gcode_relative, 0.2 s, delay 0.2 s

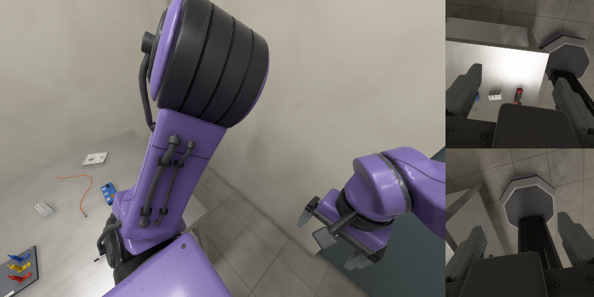R 361 22 267, 0 0 -100, 0 -100 0, 94. L 350 498 365, 0 0 -100, 0 -100 0, 94. Base. Camera 108 63 652, 48 57 -67, 77 -64 0

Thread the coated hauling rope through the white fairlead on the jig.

T1 G91 G1 X-0.5 Y0.9 Z0.5
M100 (base) 0.0 0.0 5.1
